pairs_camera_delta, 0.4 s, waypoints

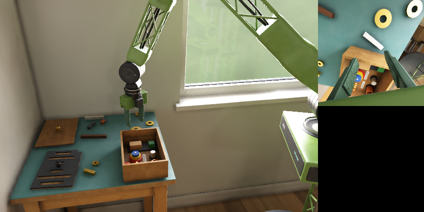R -105 73 1146, 0 89 45, 74 -30 60, 60. Base. Camera 681, 0 -89 -45

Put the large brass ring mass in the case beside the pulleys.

position x=-6 y=-1 z=+97 rotation rx=+0.1 ry=+10.3 rz=+5.5 | base forward=+0 left=+0 turn_left=+0.0
